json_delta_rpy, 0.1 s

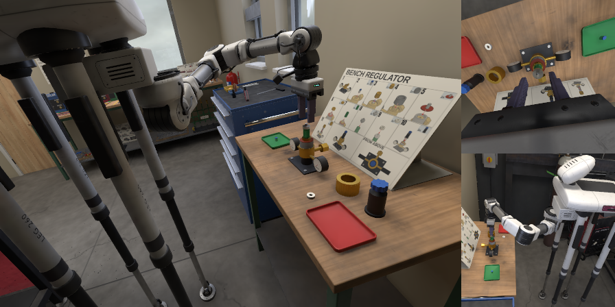R 660 -29 1030, 0 0 -100, 1 100 0, 43. Base. Camera 309 -633 1282, 12 88 -46, 96 -22 -17

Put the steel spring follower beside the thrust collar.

{"arm": {"position": {"x": 0.0, "y": -0.2, "z": -6.0}}}
